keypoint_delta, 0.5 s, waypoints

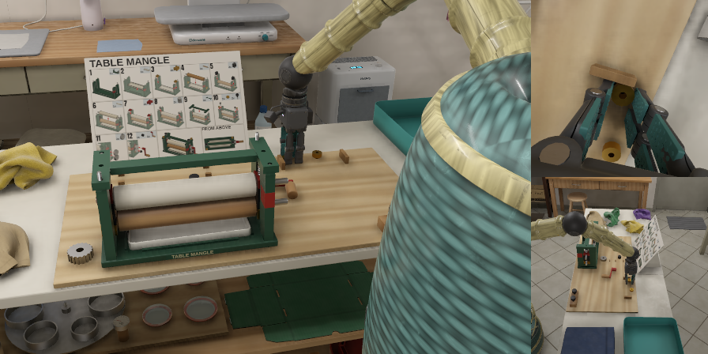R 84 671 1328, 0 100 0, -24 0 97, 27. Base. Camera 706, 1 49 87, 100 -2 0

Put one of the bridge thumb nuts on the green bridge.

R500485500497501514503500486 B500500500
